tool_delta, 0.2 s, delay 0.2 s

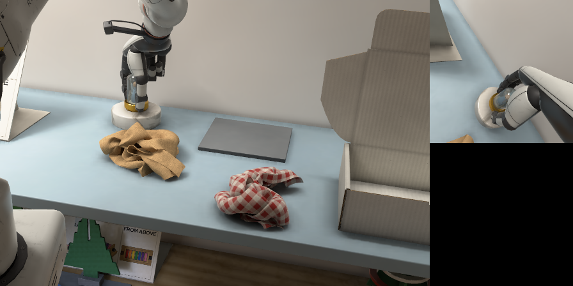R -166 470 1274, -2 100 -2, -35 1 94, 53, tips 21 30 176, 33 104 178, 9 105 178, -14 57 88, -30 57 80. Camera 531, 3 41 91, 100 -6 0

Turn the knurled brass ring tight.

R500500500499498541485t501512498i500492499m500491498r500501494l500501496
